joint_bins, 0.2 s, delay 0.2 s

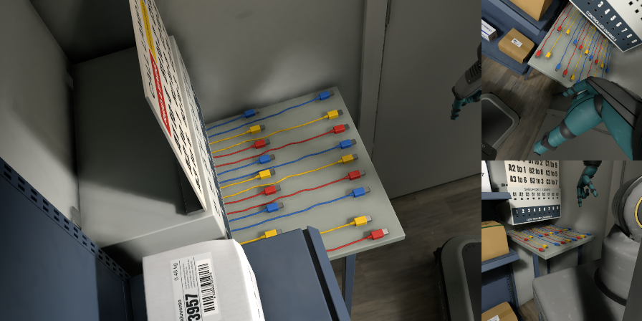R joints 131 32 127 121 -27 69 6, 327 -80 1101, -42 0 -91, 91 0 -42, 61, tips 13 -11 103, 13 89 104, 5 36 63. Torso joints 579. Base. Camera 612 495 1883, 17 -52 -84, -98 -5 -17

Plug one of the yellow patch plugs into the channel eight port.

129 129 129 128 128 128 128 192 128 128 128 128 128 128 128 128 128 128 166 106 139
